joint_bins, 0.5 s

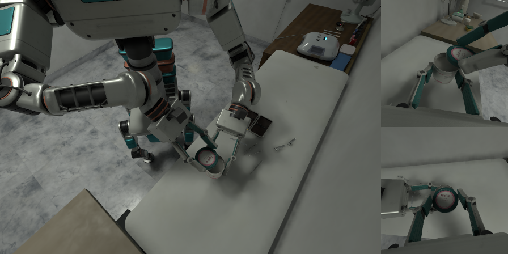R joints 72 1 -79 87 -153 69 12, 579 222 155, 40 60 -69, 83 -56 -1, 70. L joints 0 31 -4 119 -142 54 -35, 588 255 89, 76 -51 -41, -56 -83 -1, 57. Torso joints 258. Camera 798 170 627, -57 3 -82, 11 99 -3

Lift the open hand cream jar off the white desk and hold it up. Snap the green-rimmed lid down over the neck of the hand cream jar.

128 128 128 128 128 128 128 99 128 127 125 132 123 130 131 77 128
